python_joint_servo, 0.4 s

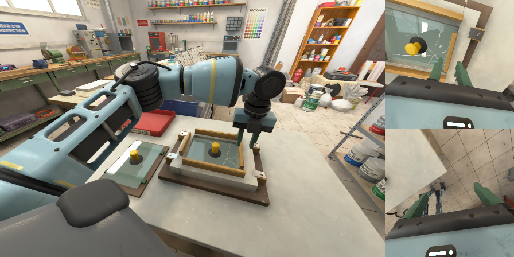R joints 4 123 37 112 121 -86 38, 429 -349 197, 0 0 -100, 0 -100 0, 110. L joints 134 19 -99 78 106 -90 77, 571 92 123, 0 0 -100, 34 -94 0, 32. Torso joints 389. Base. Camera 193 50 428, 66 46 -59, 57 -82 0
right.servo_j([0.065, 2.152, 0.652, 1.951, 2.108, -1.506, 0.671])
right.gripper.move(0.110)
left.servo_j([2.344, 0.337, -1.729, 1.354, 1.844, -1.568, 1.345])
left.gripper.move(0.032)
torso.move(0.389)
base.move(0.000, 0.000, 0.000)

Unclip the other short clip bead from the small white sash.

left.servo_j([2.317, 0.349, -1.734, 1.374, 1.819, -1.537, 1.352])
